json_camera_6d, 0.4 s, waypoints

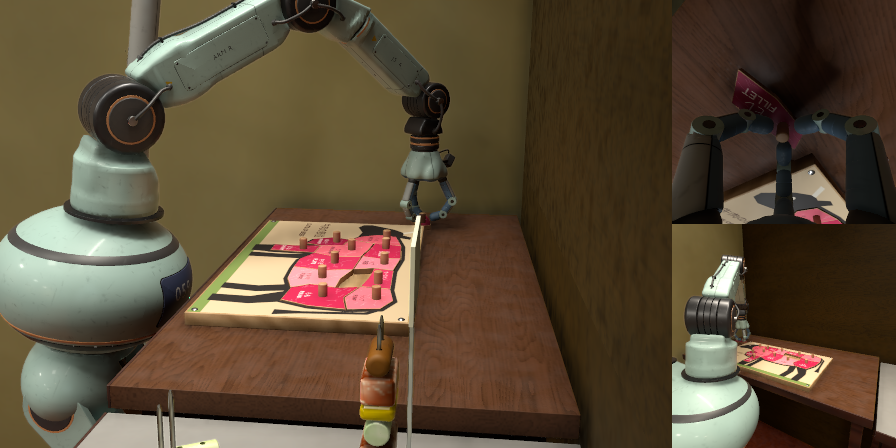R 183 -8 1736, 0 97 25, 31 23 -92, 27, tips 0 -21 132, 19 11 132, -18 11 133. Base. Camera 424, 0 -97 -24
{"arm": {"position": [0.183, -0.008, 1.736], "rotation": [0.950, -0.081, 0.303, 0.313, 0.234, -0.920], "gripper": 0.027, "thumb": [0.000, -0.021, 0.132], "index": [0.019, 0.011, 0.132], "middle": [-0.018, 0.011, 0.133]}, "base": [0.000, 0.000, 0.000]}

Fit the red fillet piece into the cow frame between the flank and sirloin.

{"arm": {"position": [0.182, -0.009, 1.736], "rotation": [0.950, -0.081, 0.303, 0.313, 0.234, -0.920], "gripper": 0.016, "thumb": [0.000, -0.015, 0.132], "index": [0.015, 0.009, 0.132], "middle": [-0.014, 0.009, 0.133]}, "base": [0.000, 0.000, 0.000]}
